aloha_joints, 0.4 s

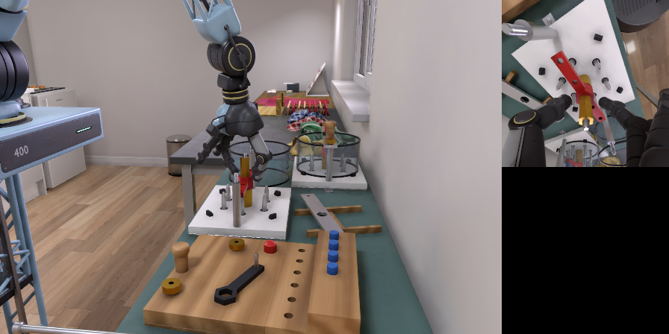R joints 8 32 33 128 -22 19 -111, 547 219 119, 5 19 -98, -87 49 5, 48, tips 0 -37 176, 30 124 157, 0 35 178, -30 121 160. Torso joints 528. Camera 731 -689 406, -18 94 -29, 98 18 -1
[0.146, 0.552, 0.568, 2.232, -0.385, 0.338, -1.934, 0.32, 0.000, -0.037, 0.176, 0.030, 0.124, 0.157, 0.000, 0.035, 0.178, -0.030, 0.121, 0.160, 0.528]

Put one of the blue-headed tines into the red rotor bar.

[0.163, 0.541, 0.586, 2.231, -0.375, 0.353, -1.942, 0.31, 0.000, -0.037, 0.176, 0.030, 0.124, 0.157, 0.000, 0.034, 0.178, -0.030, 0.125, 0.156, 0.528]
